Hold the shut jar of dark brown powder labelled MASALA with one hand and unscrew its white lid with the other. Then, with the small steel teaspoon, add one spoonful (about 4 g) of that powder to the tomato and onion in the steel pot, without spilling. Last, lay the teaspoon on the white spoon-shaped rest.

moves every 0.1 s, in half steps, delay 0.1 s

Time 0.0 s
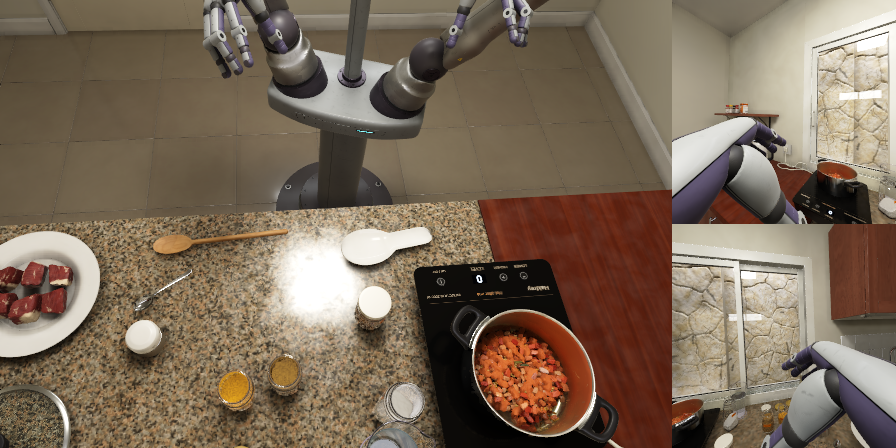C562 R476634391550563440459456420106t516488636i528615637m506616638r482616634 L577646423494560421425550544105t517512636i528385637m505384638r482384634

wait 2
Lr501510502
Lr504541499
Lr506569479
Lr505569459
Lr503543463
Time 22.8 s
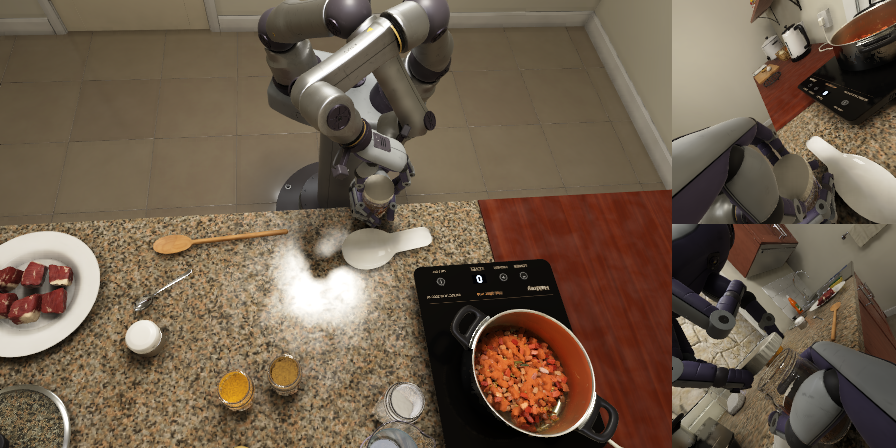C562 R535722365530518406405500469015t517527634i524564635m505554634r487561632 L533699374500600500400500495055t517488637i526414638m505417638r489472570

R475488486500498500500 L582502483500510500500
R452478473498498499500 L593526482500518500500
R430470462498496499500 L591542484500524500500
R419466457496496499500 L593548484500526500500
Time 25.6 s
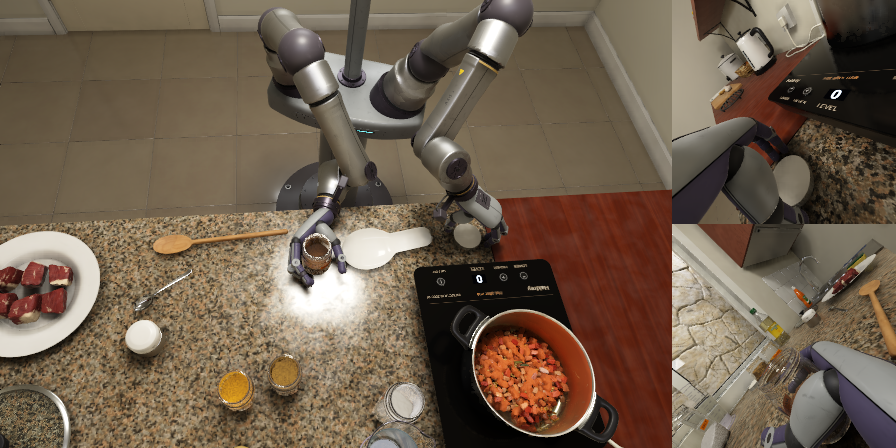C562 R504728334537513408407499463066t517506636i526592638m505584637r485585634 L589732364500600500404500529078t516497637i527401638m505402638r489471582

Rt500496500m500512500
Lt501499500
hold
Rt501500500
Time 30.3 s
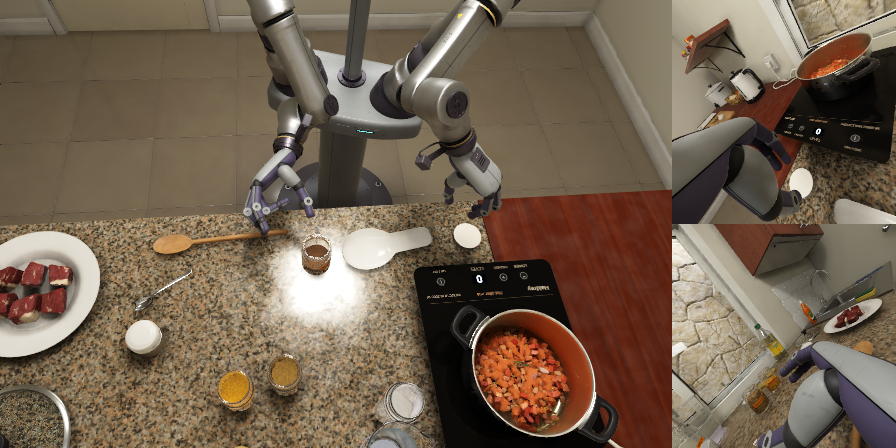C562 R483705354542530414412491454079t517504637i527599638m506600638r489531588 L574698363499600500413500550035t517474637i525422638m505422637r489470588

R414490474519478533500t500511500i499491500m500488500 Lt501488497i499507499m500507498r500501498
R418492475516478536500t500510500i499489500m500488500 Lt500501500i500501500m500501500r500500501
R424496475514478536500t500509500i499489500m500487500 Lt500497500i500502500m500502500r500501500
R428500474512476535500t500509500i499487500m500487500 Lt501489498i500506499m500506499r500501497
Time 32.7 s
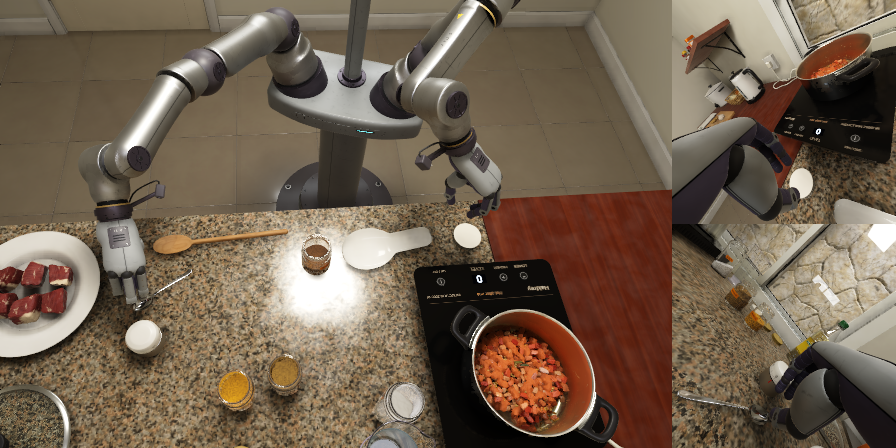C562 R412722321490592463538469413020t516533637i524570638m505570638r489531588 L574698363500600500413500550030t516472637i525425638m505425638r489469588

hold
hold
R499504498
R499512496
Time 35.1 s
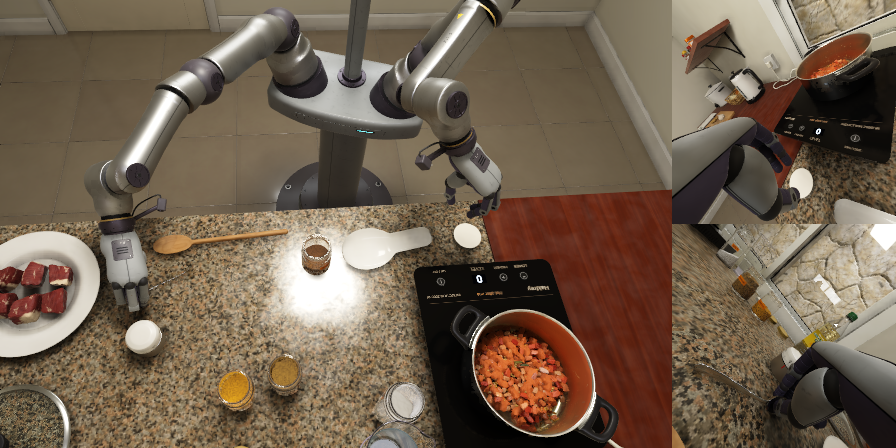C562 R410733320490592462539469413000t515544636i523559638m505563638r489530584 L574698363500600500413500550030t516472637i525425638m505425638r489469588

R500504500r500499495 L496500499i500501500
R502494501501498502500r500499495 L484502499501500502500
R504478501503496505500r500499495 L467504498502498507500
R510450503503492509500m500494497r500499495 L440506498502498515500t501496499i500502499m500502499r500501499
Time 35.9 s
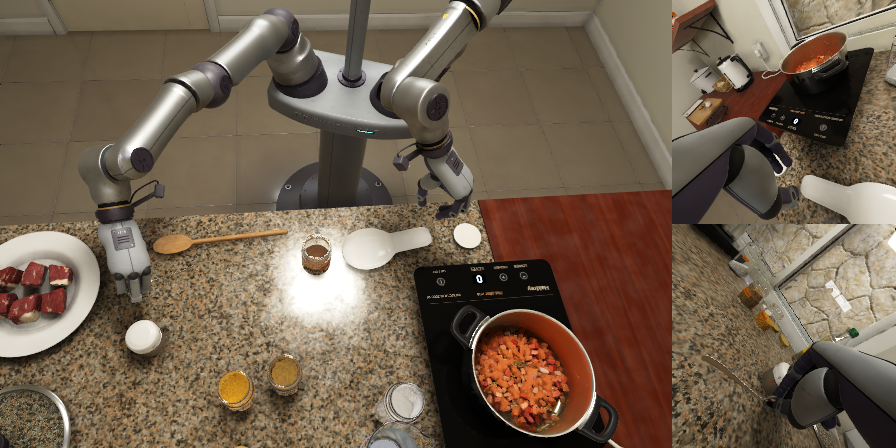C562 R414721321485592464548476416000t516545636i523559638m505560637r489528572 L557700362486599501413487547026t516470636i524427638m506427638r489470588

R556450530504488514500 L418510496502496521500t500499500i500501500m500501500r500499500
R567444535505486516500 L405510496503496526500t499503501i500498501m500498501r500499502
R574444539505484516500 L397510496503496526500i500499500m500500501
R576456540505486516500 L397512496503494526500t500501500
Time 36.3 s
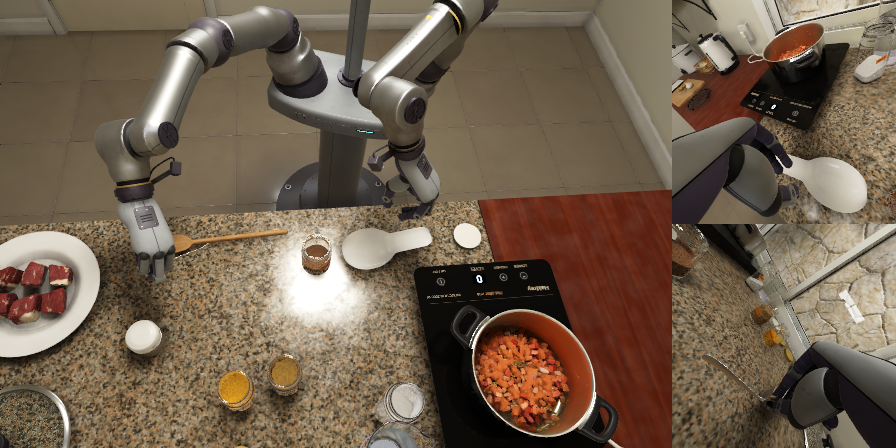C562 R426709328478591465558483420000t516545636i523559638m506560637r489528571 L538701362470595503415472545022t517468637i524429638m505428637r489469588

R581472543505486516500m500496499 L397512496502494528500i500501500m500502500
R585488545505484516500 L401510495502496528500t500499500i500502500
R585498545506484514500 L399510496503496526500t500496499i500501500m500502499r500500499
R579500543506486514500 L397512496503496526500t500498500i500501500m500501500r500500501
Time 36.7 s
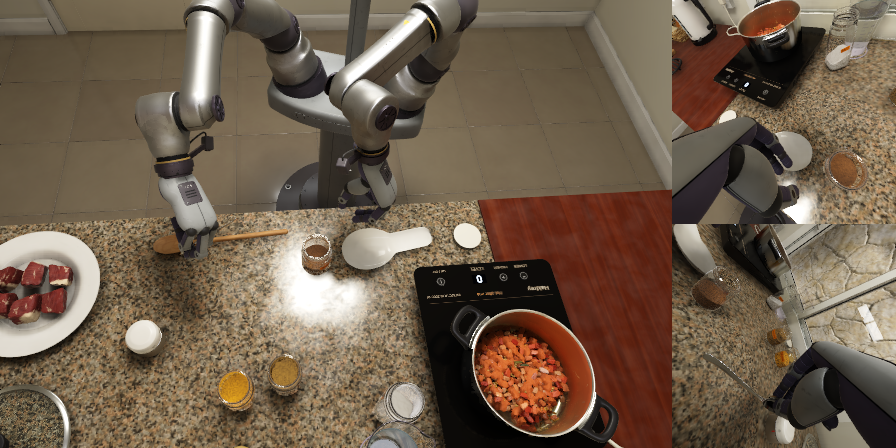C562 R443703337470589466568494427000t516545636i523559638m506560637r489528571 L515703361451587503421455541023t517468637i524429638m506429638r489469588

R560502531503490511500 L399512496502496528500t500497499i500501499m500502499r500500499
R534500519503494505500 L409512497503496526500t501493498i500504499m500504498r500501496
R516500509 L432510498502496520500t500499500i500501500m500501500r500500499
L459504498501498511500t500497500i500501500m500502500r500501499
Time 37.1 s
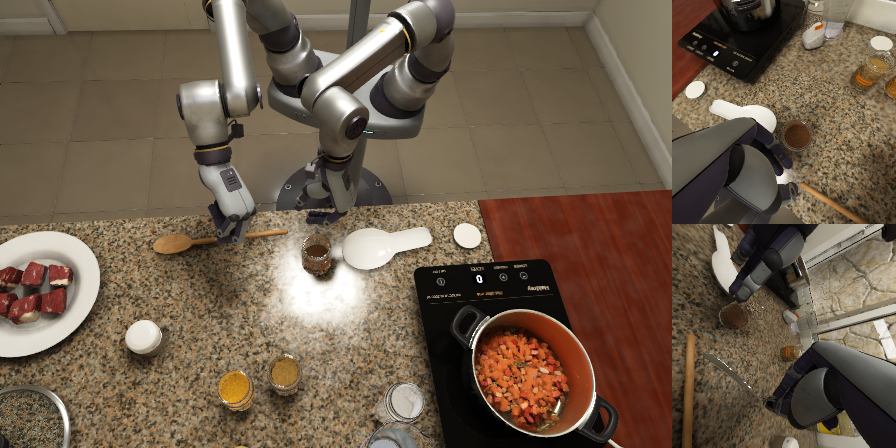C562 R456703344466587465574502433000t516545636i523559638m505560637r489528571 L492706360435576503430439537016t517464636i524431637m506431637r489469587

R502500501500500500500 L480500498t500494498i500503499m500503499r500501495
L494502498499500502500t499504501i500499501m500498501r500500502
R500500500 Li500498501r500499503
hold
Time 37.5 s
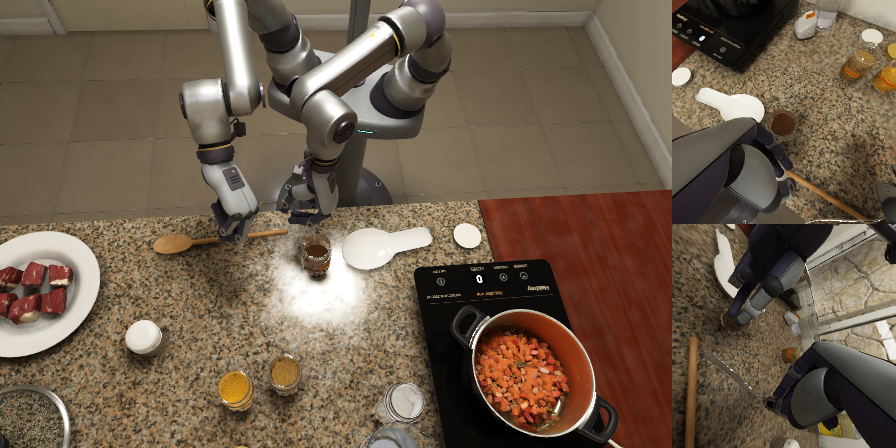C562 R456703344466587466574503433000t516545636i523559638m505560637r489528571 L486706360432573503433435536010t517460635i524433637m506434636r489471584

L499498502t500503501
L495498503496502499500
L488496507490504497500
L474492511485506495500
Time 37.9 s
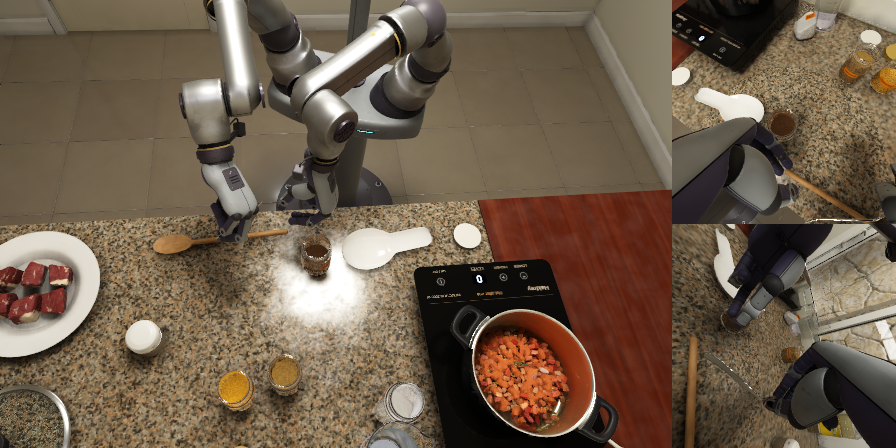C562 R456703344466588466574502433000t516545636i523559638m505560637r489528571 L485706360432573502433436538020t516467637i524430638m505430638r489469588

L461486517477508493500
L459486519473510492500
R500500500 L459486519473510492500
L469490513481508494500
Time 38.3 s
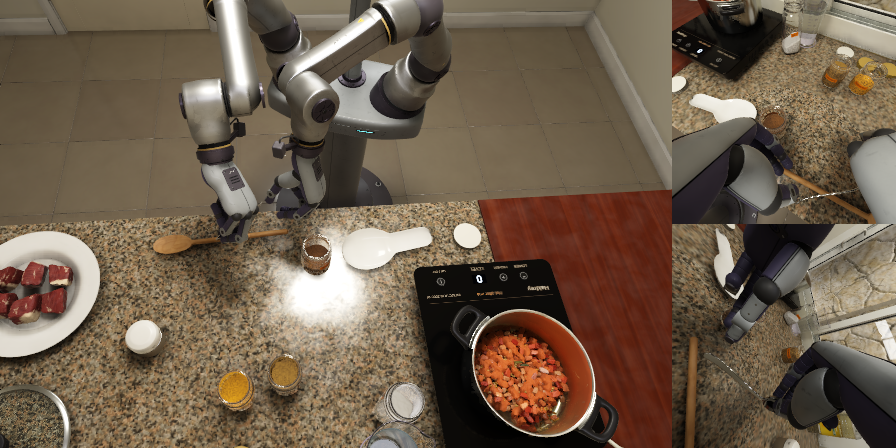C562 R456703344466588466574502433000t516545636i523559638m505560637r489528571 L478704363435576495433446551020t516467637i524430638m505430638r489469588

L481494509489506497500
L491498503
hold
Rt500513495 L500500500
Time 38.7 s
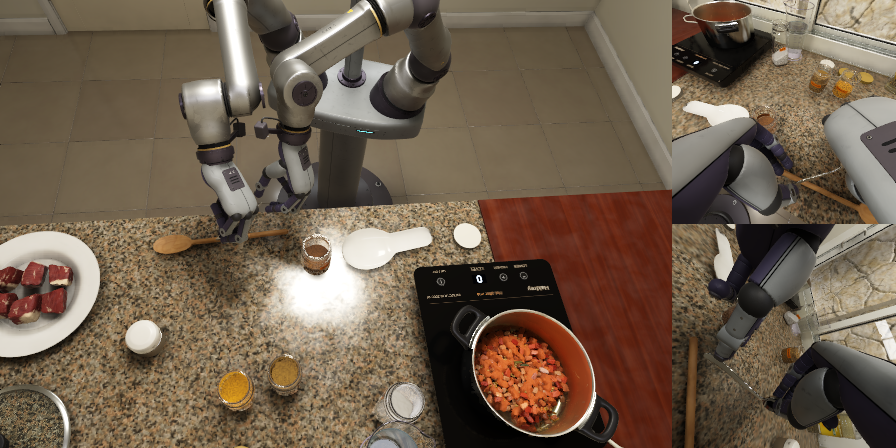C562 R456703344466588466574502433000t516545636i523559638m506560637r489528571 L474702365437577490434454559020t516467637i524430638m505430638r489469588

hold
Lt500499500
L498502499
L496506499i500501500m500501500
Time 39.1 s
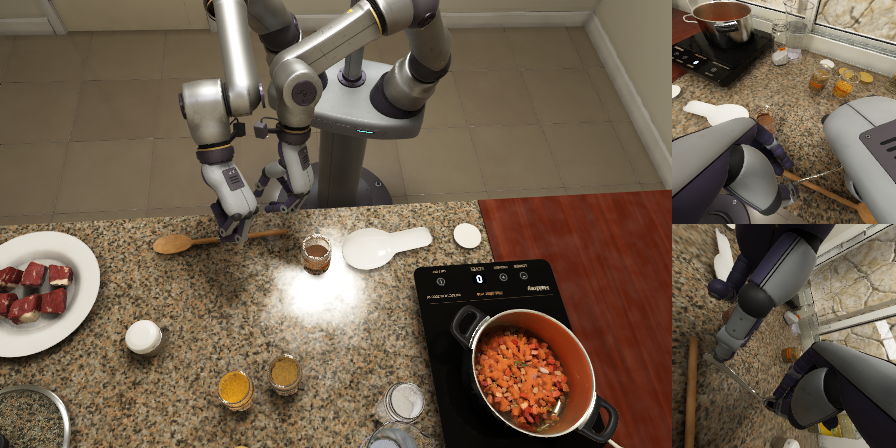C562 R456703344466588466574502433000t516545636i523559638m506560638r489528571 L474702365437577490434454559020t516467637i524430638m506430638r489469588

L490514499498498499500
L486518498
L484520497498498501500
L484520497
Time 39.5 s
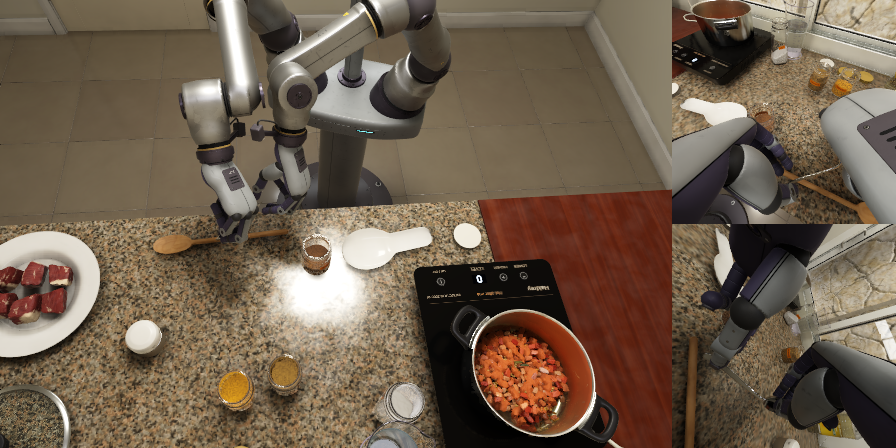C562 R456703344466588466574502433000t516545636i523559638m505560638r489528571 L472705365437577489433454559019t516466637i524431638m506431638r489469588

L488516498498500499500
L492508500
hold
L500502500
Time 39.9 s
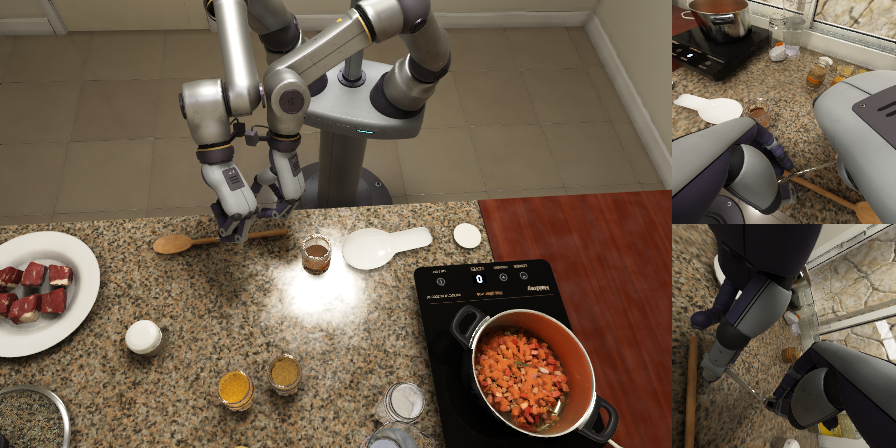C562 R456703344466587466574502433000t516545636i523559638m506560638r489528571 L469708365437577487433455559018t516466637i524431638m506431638r489469588

Lt500496500i500503500m500503500
Lt500494500i500505500m500505500
Lm500505500
Lt500494500i500505500m500505500
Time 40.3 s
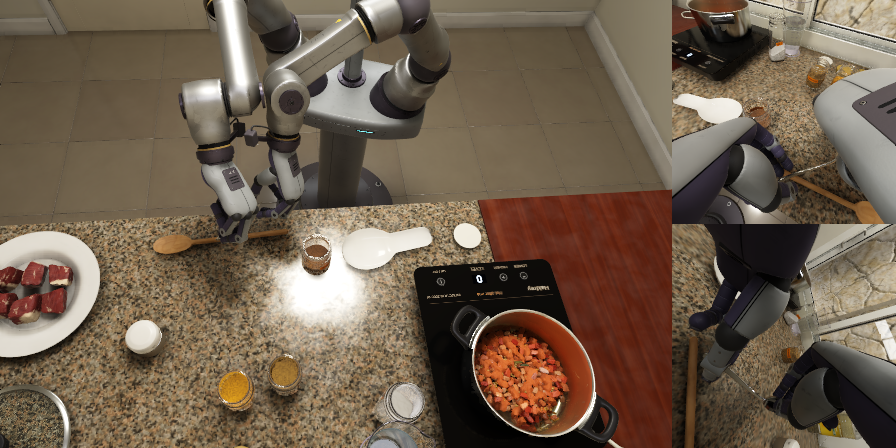C562 R456703344466588466574502433000t516545636i523559638m506560638r489528571 L469708365437577487433455559013t516463637i524434638m506434638r489469588

Lt500495500i500505500m500505500
Lt500495500i500505500m500505500
Lt500495500i500505500m500505500
Lt500496499i500501500m500502499
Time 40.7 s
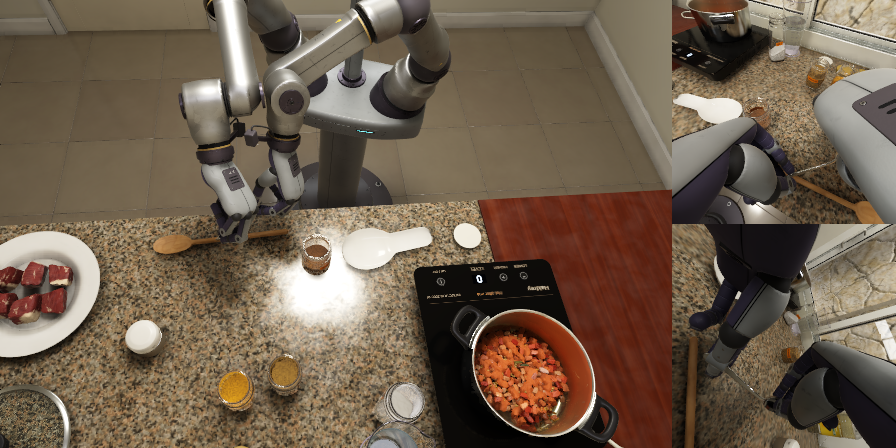C562 R456703344466588466574502433000t516545636i523559638m505560638r489528571 L469708365437577487433455559001t516457637i523440638m505440638r489469588

Lt501491496i500503498m500504497r500501497
Lt502485494i500506497m500506496r500502495
Lt502485494i499507497m500508496
Lr500501495
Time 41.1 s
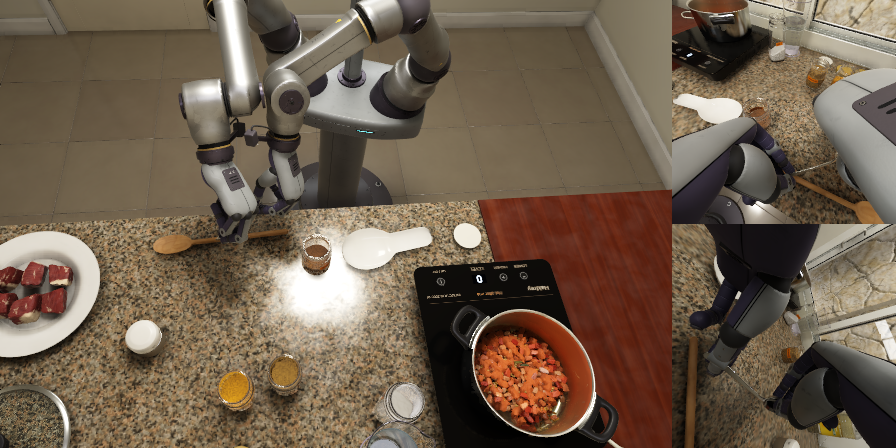C562 R456703344466588466574502433000t516545636i523559638m505560638r489528571 L469708365437577487433455559000t517455636i523441637m505441638r489470585

Lr500501495
Lr500501495
Lr500501495
Rt501510497i499493498m500497499 Lr500501495
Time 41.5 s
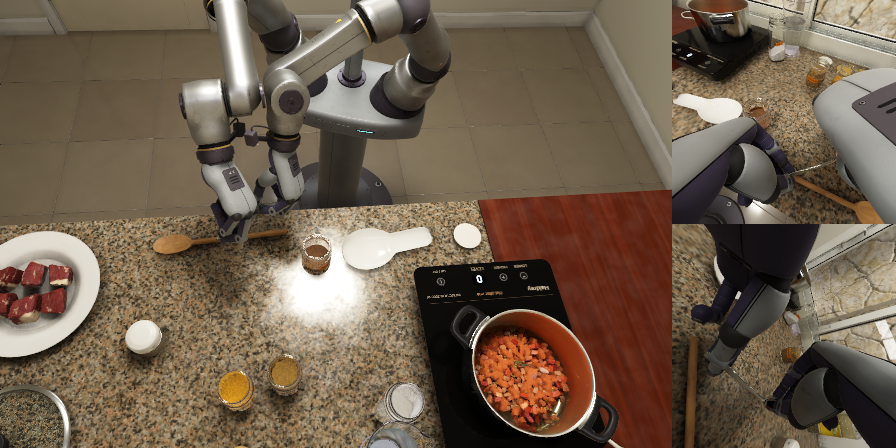C562 R456703344466588466574502433000t516545636i523559638m506560638r489528571 L469708365437577487433455559000t517455636i523442637m506441638r489472579

Rt500503499i500498499m500499499 Lr500501495
Rt500499500i500501500m500501500 Lr500500495
Rt500499500m500501500
Rt500498500i500502500m500502500
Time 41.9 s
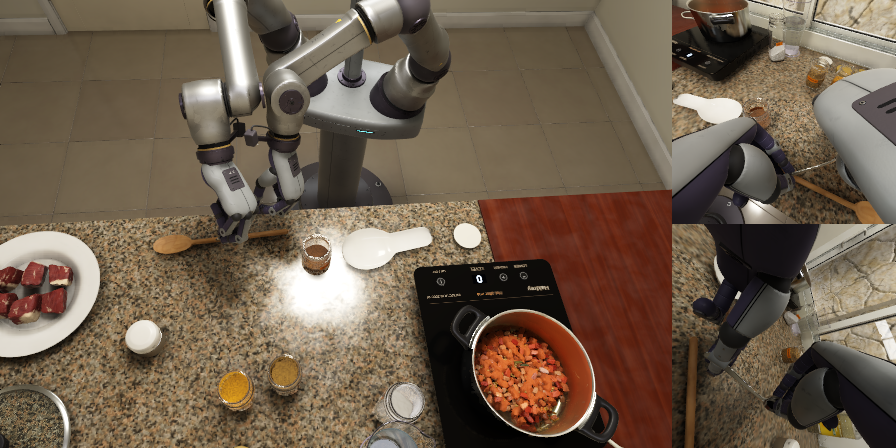C562 R456703344466588466574502433000t516544636i523560638m506561638r489528571 L469708365437577487433455559000t517455636i523442637m506441638r489473573

Rt500498500i500502500m500502500
Rt500494500i501507500m500506500r500500503
Rt501488500i501512499m500511500r500501509
Rt501488501i501511500m500511500r500501512
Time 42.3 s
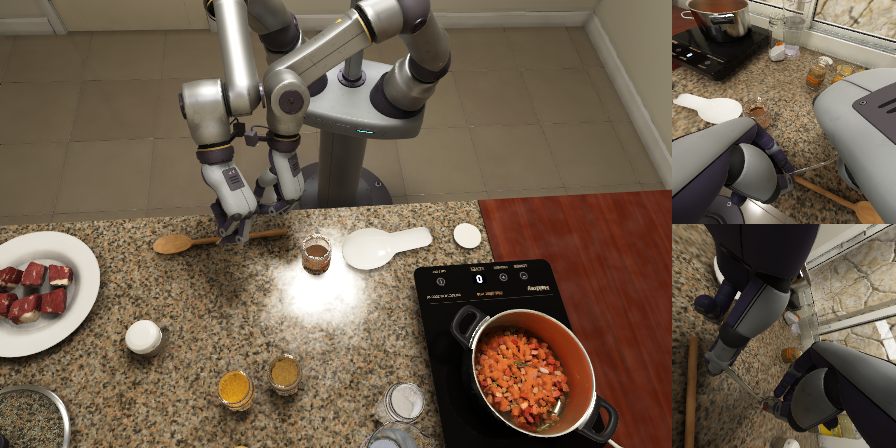C562 R456703344466588466574502433006t515541636i524564638m506564638r489528571 L469708365437577487433455559000t517455636i523441638m505442637r489472571

Rm500507500r500501512
Rt500495500r500502509
Ri500501500
Rr500501503 Lt500487495i499508497m500505497r500500499
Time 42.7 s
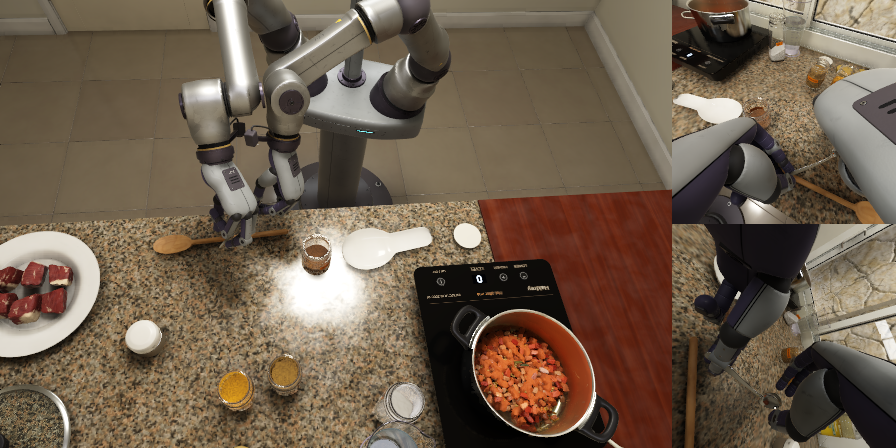C562 R456703344466588466574502433028t516530637i525574638m506575638r489529585 L469708365437577487433455559000t517455636i523441638m505442637r489472571

hold
hold
hold
R495492490t500494500i501506500m500506500
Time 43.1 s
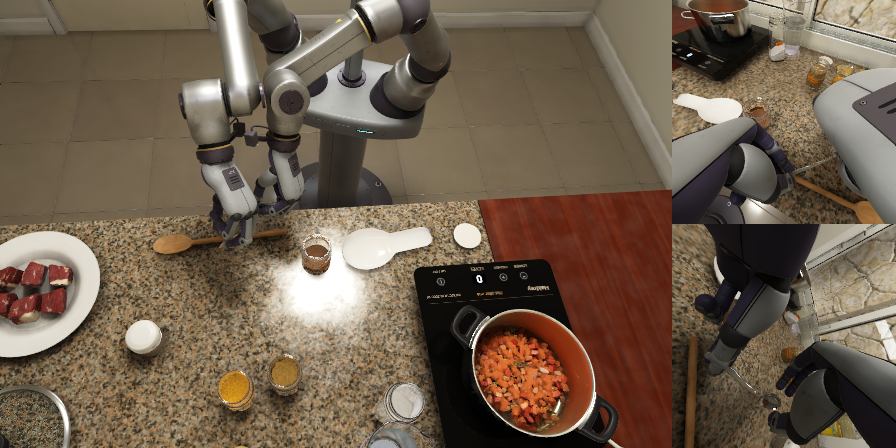C562 R456703344466588466574502433030t516528636i525575638m505575638r489530588 L469708365437577487433455559000t517455636i523441638m505442637r489472571

R487484481t500497500i500503500m500503500
R471476470t500492500i501507500m500508500
R457472462t500489500i501510500m500510500 L502498501
R450474464i501510500m500510500 L513496500503498505500
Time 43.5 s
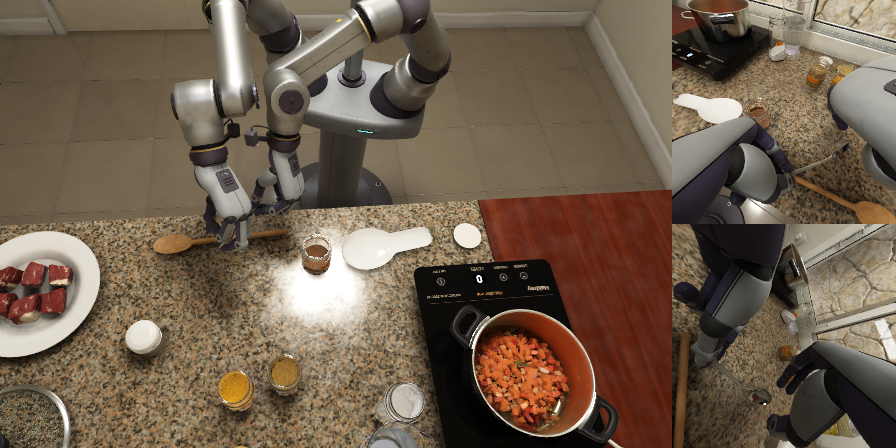C562 R453699340466587466574502433039t516524636i525579638m506579638r489530588 L469708365437577487433455559000t517455636i523441638m506442637r489472571

R456480472t501500501i500501500m500500499 L529490501507494512500
R478488489499504496500t501498500i500502500m500502500 L554480502514492523500
R499496504497508489500 L579474503520490531500
R512496514495514475500t500491500i501509500m500509500 L593468503522486536500
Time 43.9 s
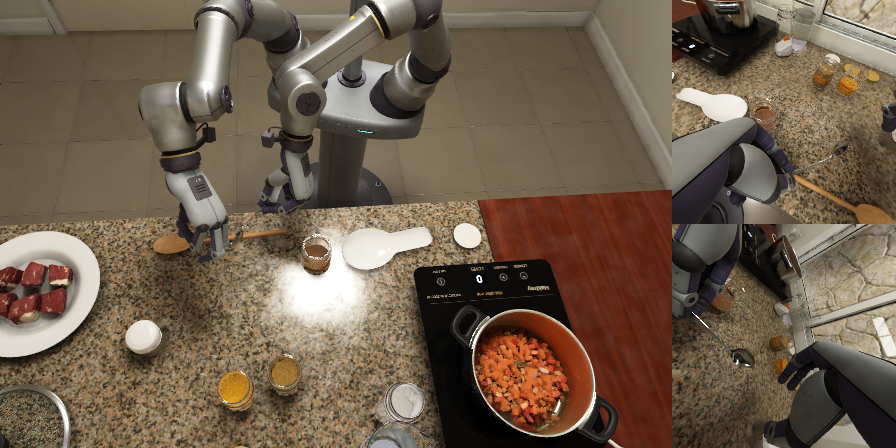C562 R445695335467588466573501432052t517517637i526586638m506586638r489530588 L475706365431571489436446554000t517455636i523441638m505442637r489472571

R517498520494522465500t500487500i501513500m500513500 L597468504524486537500
R518496524493524460500t500484500i501515500m500515500 L596468506524486537500
R519498527494526456500t500489500 L596468506526486539500
R519500527496526457500 L594468506526486539500
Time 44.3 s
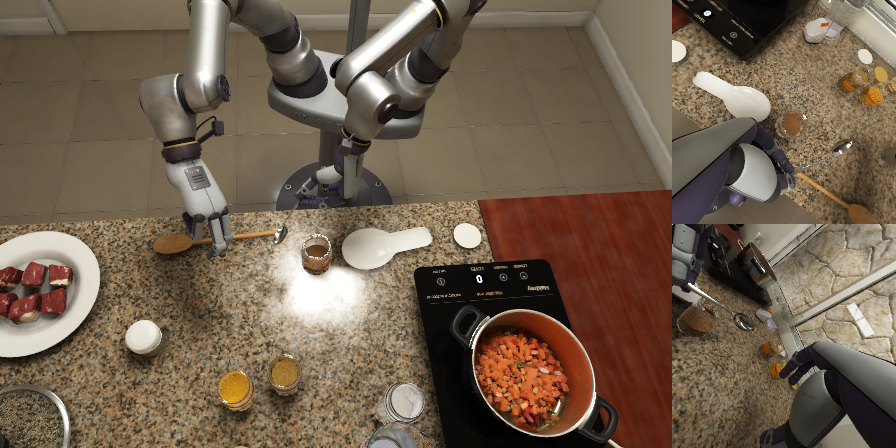C562 R449695339483592466561482423079t517504637i527599638m505599638r489530588 L495698366414551491450421536000t517455636i523441638m505442637r489472571

R522500525496526459500 L594470506524488539500
R519500527496526457500 L596470508524488539500t499487495i499509496m500504498
R519500527498526458500 L592470507524486537500
R520502525498528458500 L590468507524486537500
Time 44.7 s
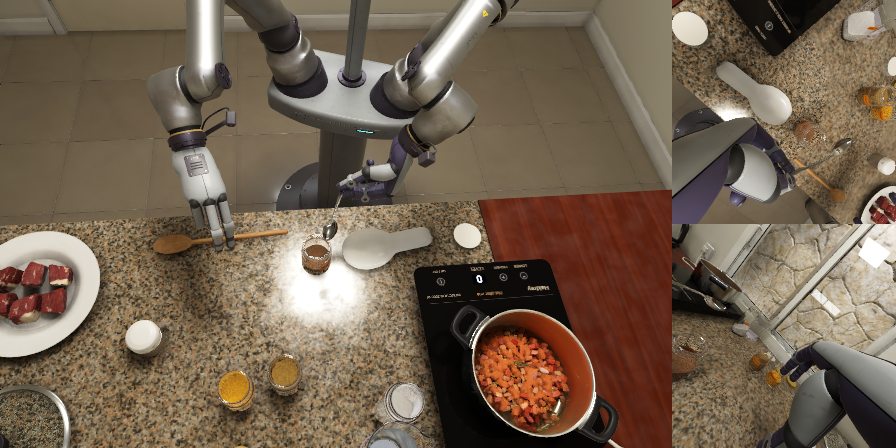C562 R454695344507593464535464414090t516498637i527604638m506604638r489530588 L516691367404525489473405516000t517455636i523441638m506442637r489472571

R522504523498528460500 L584470507522488536500
R525506522498528460500 L561478504517492526500
R528508519498526458500 L537488503510496516500
R528512517500526460500 L516496501
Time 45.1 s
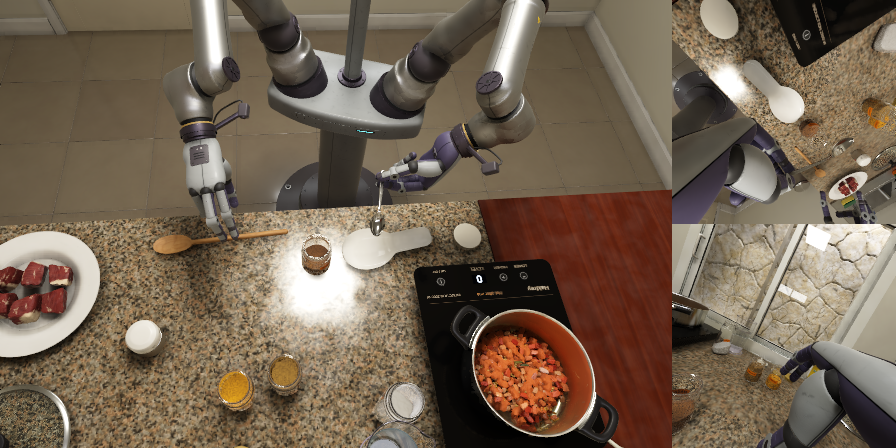C562 R460695350527587458502456410090t516498637i527604638m505605638r489530588 L533684368402503482497400498000t517454636i523441637m506442637r489472571

R528512517500528460500 L506498500501500502500
R530514519500528460500 L500500500
R532514518500528460500
R534514519498528460500
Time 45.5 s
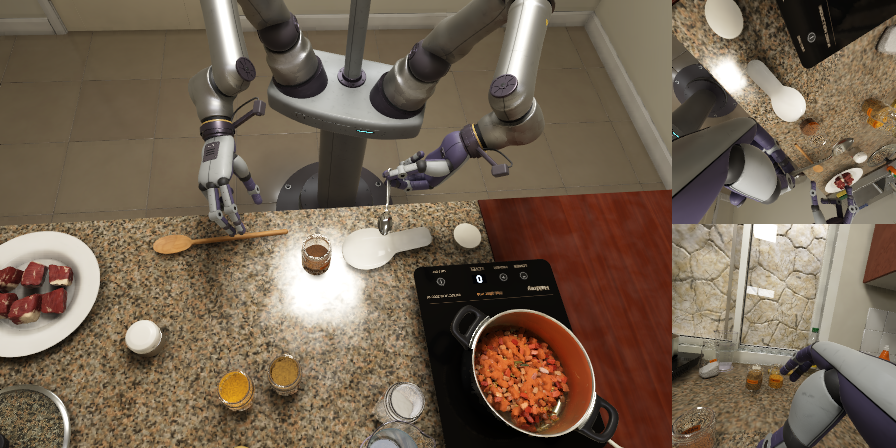C562 R467697353543575450470460414090t516498637i527604638m505605638r489530588 L535683368402500481500400496000t517454636i523441637m506442637r489472571

R534514519498528460500
R537514522498530460500
R539516522495530461500
R542518521495530463500
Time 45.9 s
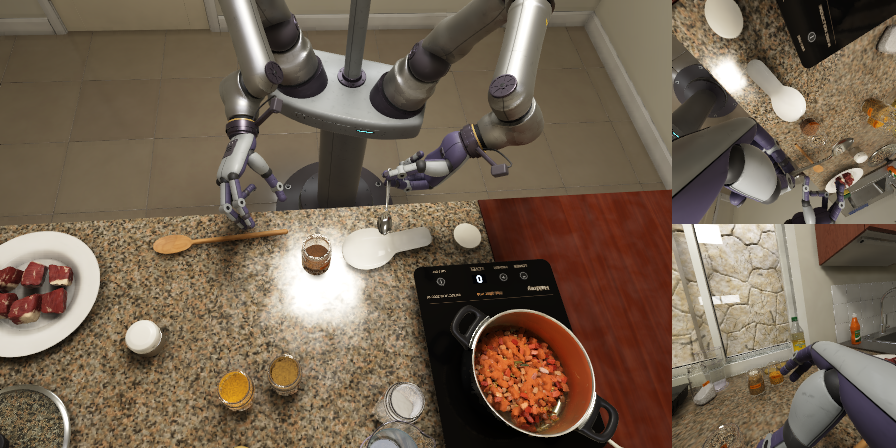C562 R475699357551559438441472425090t516498637i527604638m506605638r489530588 L535683369402501481500400496000t517454636i523441637m505442637r489472571

R544518522493532462500
R545516524490532465500
R547518525488532469500
R544518522487530473500
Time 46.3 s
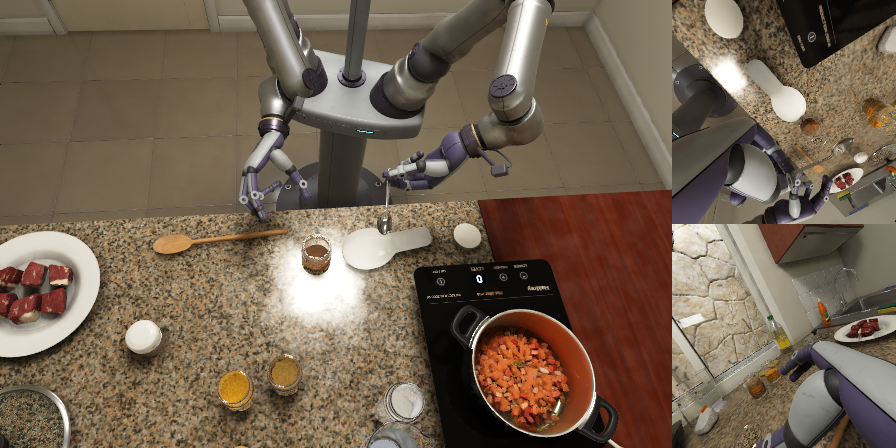C562 R484702362548541422419488443090t516498637i527604638m505605638r489530588 L535683369402501481500400496000t517454636i523441637m506442637r489472571

R538514518488524478500
R528510513490516484500
R519506508495510490500
R508502502497506495500
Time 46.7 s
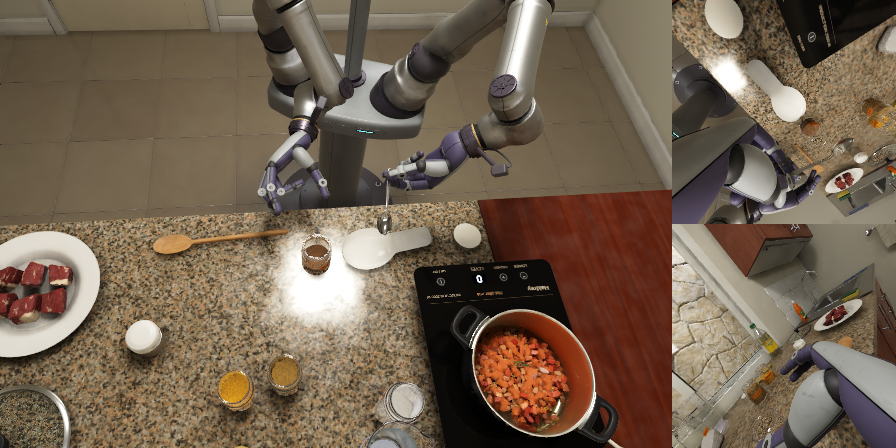C562 R492705365538526411408498460090t516498637i527604638m506605638r489530588 L535683369402501481500400496000t517454636i523441637m505442637r489472571

hold
hold
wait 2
Rt500499500i500502500m500501500r500501501
Rt500496500i500505500m500504500r500506511
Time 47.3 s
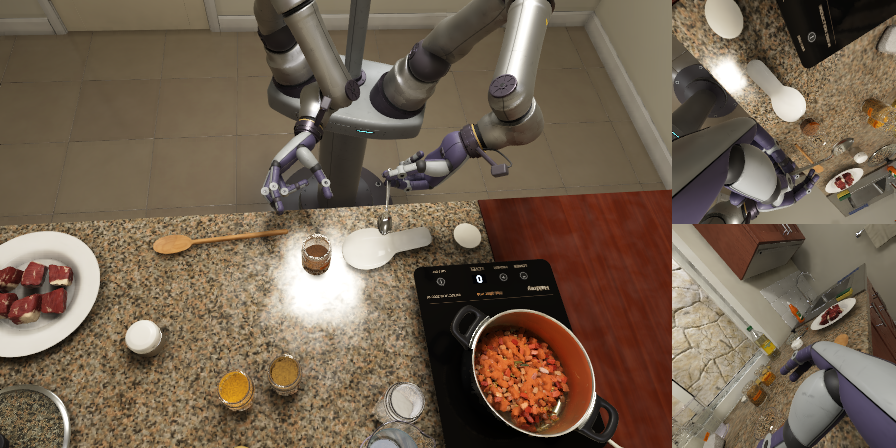C562 R493705366536524410407500463090t516498637i527604638m506605638r489530588 L535683369402501481500400496000t517454636i523441637m506442637r489472571

Rt500492499i501508499m500507500r498527537
Rt500491499i500505500m500509500r496559545
Ri500505500m500508500r494571533
Ri500503500
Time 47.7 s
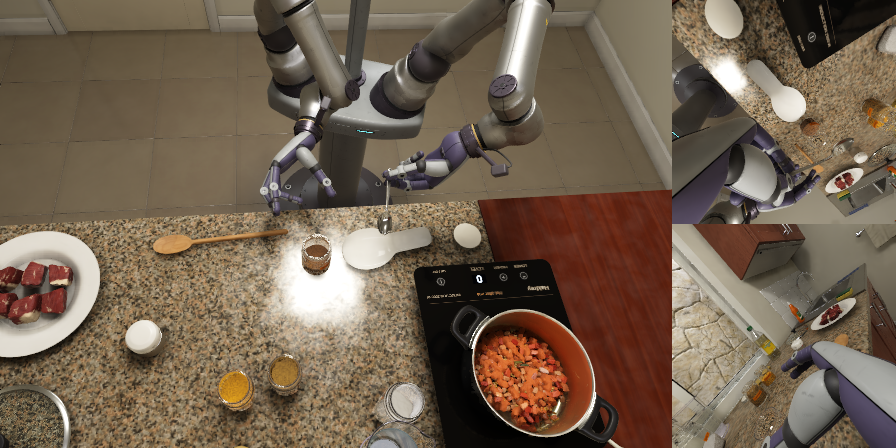C562 R493705366536524410407500463106t516489636i528612638m506613638r487569631 L535683369402501481500400496000t517454636i523441637m505442637r489472571

Rr498526500
Rr499515498
R501502498t500503501i500497501m500497500r499505498
R504510493t500506502i500499501m500499500
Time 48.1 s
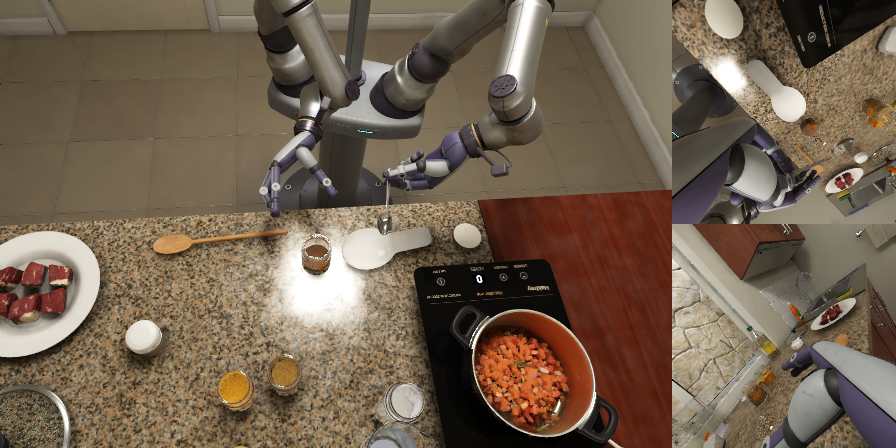C562 R493705366536524410407500463106t516488636i528614637m506616638r483612635 L535683369402501481500400496000t517454636i523441637m506442637r489472571

R508520481t500510503i500497501m500498500r500497499
R515538465t500506500i500497500m500496500r500497500 Lt498488495i499509496
R521554452t500506500i499494500m500493500r501494500
R525564445t500506499i499490500m500489500r501494500
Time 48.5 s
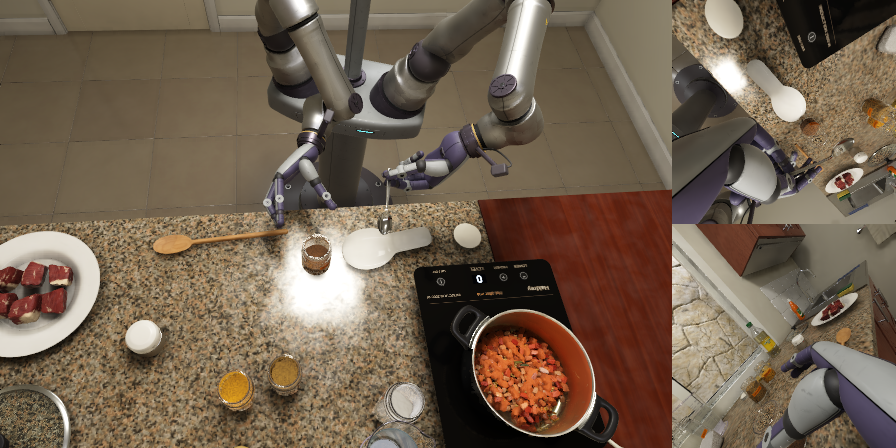C562 R495711360536524410407500463099t516496637i528610639m505612638r483610634 L535683369402501481500400496000t516455636i523441637m506442637r489472571

R526564443t500498500i500501500m500501500r500498500
R521550450t500492499i500500499m500499500r500498500
R515536458t500496498i500497499m500496499r501494500
R510522467t500507499i499492500m500493500r501494500
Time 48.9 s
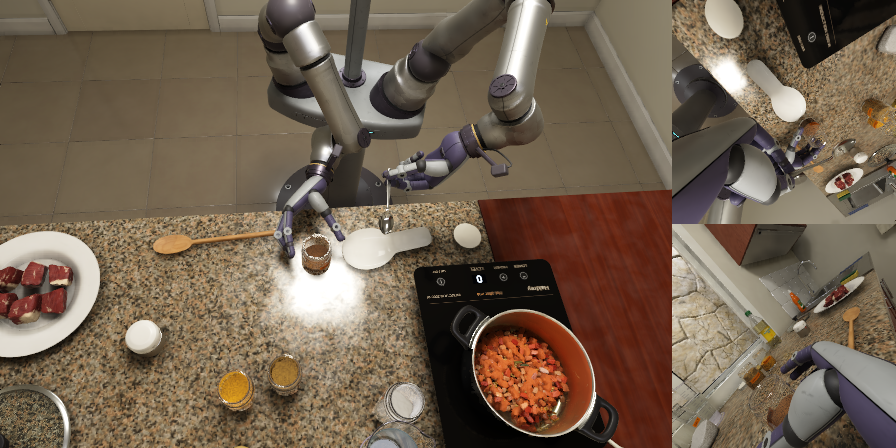C562 R500723348536524410407500463097t516493637i528607638m505608638r483605634 L535683369402501481500400496000t516455636i523441637m506442637r489472571

R508514475i499495500r500495500
R505508483t500501500m500499500
R503506490t500502501i500494500m500496500
R502502494t500502500i500498500m500498500
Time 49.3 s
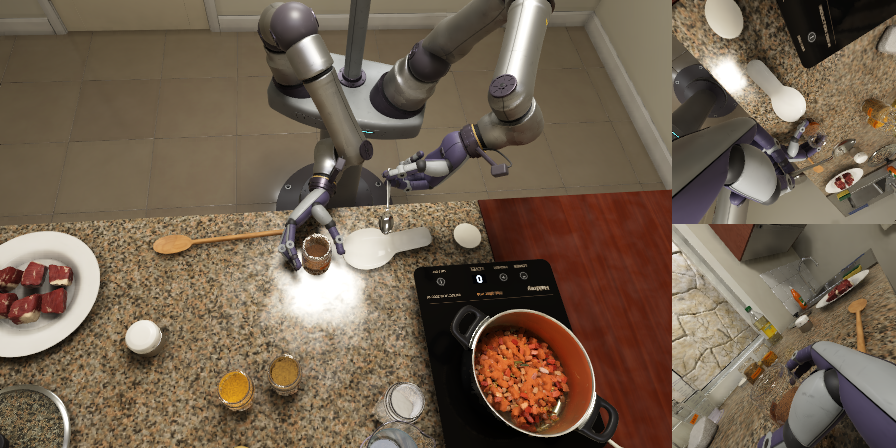C562 R502726343536524410407500463084t516500637i527600638m505602638r484599634 L535683369402501481500400496000t516455636i523441637m506442637r489472571

R501500498m500499500
Rt500509500i500497500m500499500
Rt500499500i500498500m500498500r500497500
Rt500503500i500495500m500495500r500495500
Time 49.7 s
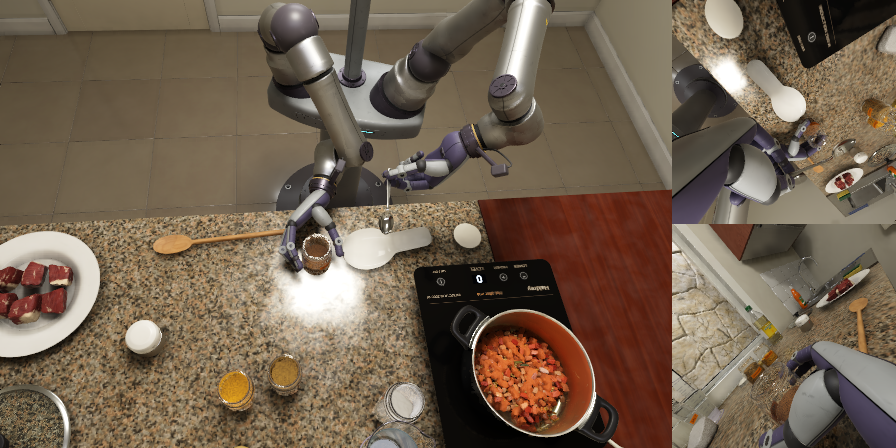C562 R502726343536524410407500463075t517507637i527596638m505599638r484599634 L535683369402501481500400496000t516455636i523441637m505442637r489472571

Rt500501499i500495500m500495500r500495500
Rt500502499m500495500r500495500
Rt500503500i500495500m500495500r500495500
Rt500505500i500495500m500495500r500495500
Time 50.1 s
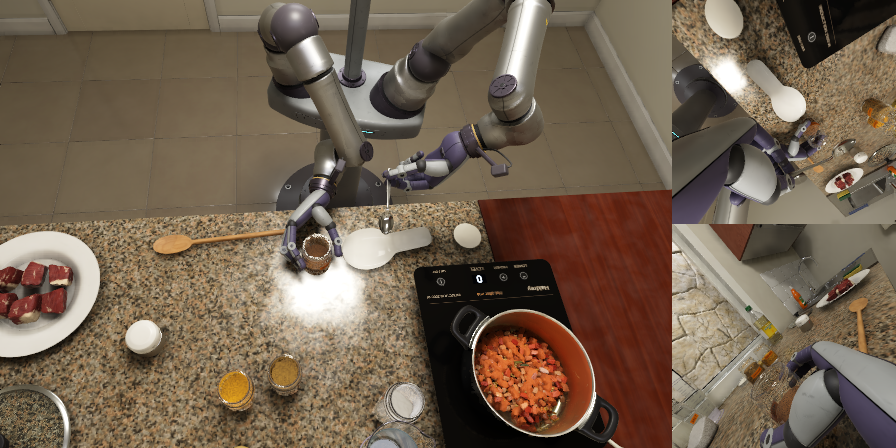C562 R502726343536524410407500463068t517508637i526591638m505594638r484593634 L535683369402501481500400496000t516455636i523441637m506442637r489472571

Rt500505500i500495500m500495500r500499500
Rt500504500i500495500m500495500r500501500 Lt500487496
Rt500504500i500495500m500495500
Rt500504500i500500499m500495500
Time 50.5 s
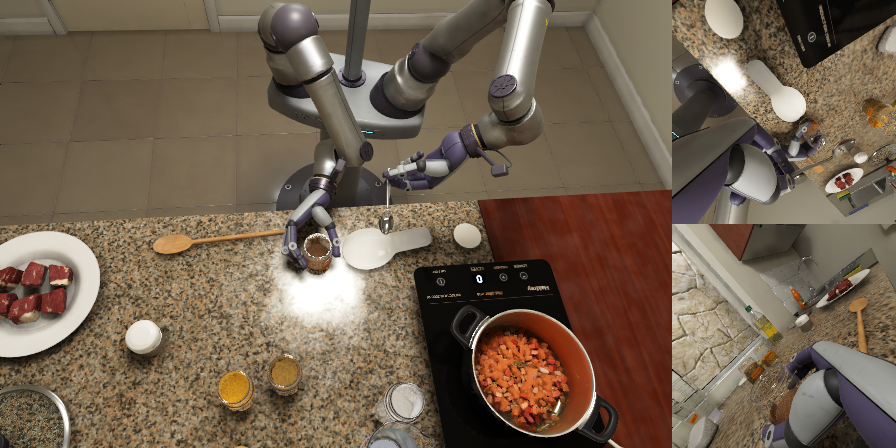C562 R502726343536524410407500463058t517513637i526586638m505588638r485592634 L535683369402501481500400496000t516455636i523441637m505442637r489472571

Rt500501500i500499500m500499500
Rt500507500i500496500m500499500r500499500
Rt501513499i499492500m500497499r500498500
Rt501517498i499491499m500495499
Rr500498500
Rt501517498i499489498m500493498r500498500
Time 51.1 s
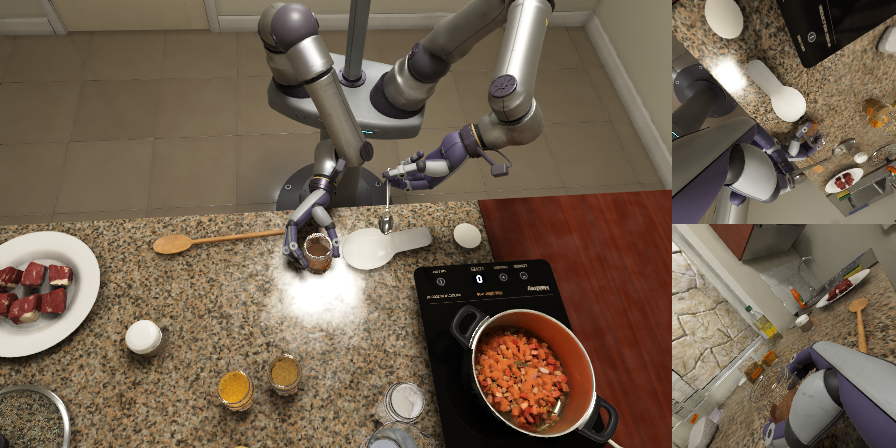C562 R502726343536524410407500463055t517514637i525584638m506586638r485591634 L535683369402501481500400496000t516455636i523441637m506442637r489472571

Rr500498500
Rr500498500
Rm500494499r500498500
R500498500
R500492500 L499498502
R500480500 L501494502502502499500
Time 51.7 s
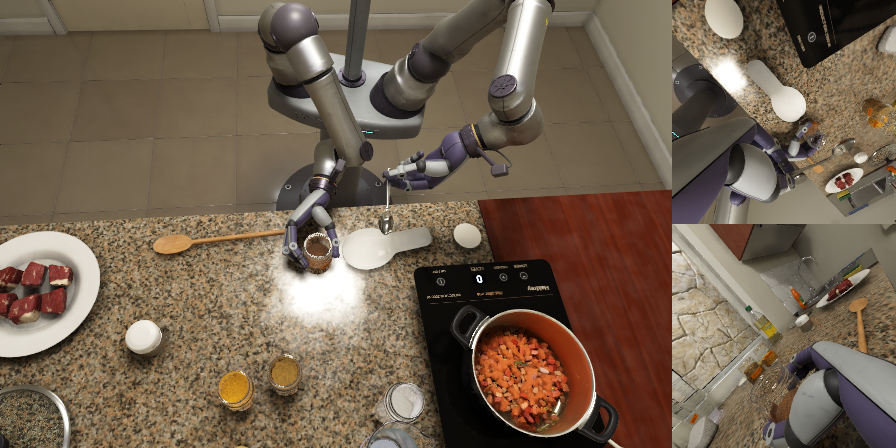C562 R502726343536524410407500463053t516515637i525584638m506585638r485589634 L535683369402501481500400496000t516455636i523441637m506442637r489472571

R500460500 L503486505507502498500
R500446500 L501480509509502499500
R502440501498498501500 L503478511509504499500
R505446497494494505500 L503478509511504499500
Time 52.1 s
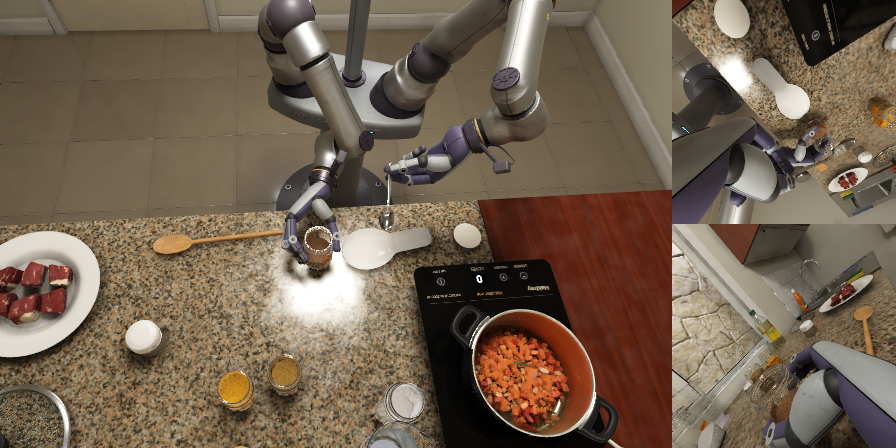C562 R502717343537524410407500462053t516515637i525584638m505586638r485589634 L536680370401503483499400491000t516455636i523441637m506442637r489472571

R510460495488488511500 L503478509511504497500
R517472493483484516500 L503478511509504497500
R519480491480480517500 L503478511509504499500
R521482494480480517500 L503478509511504499500
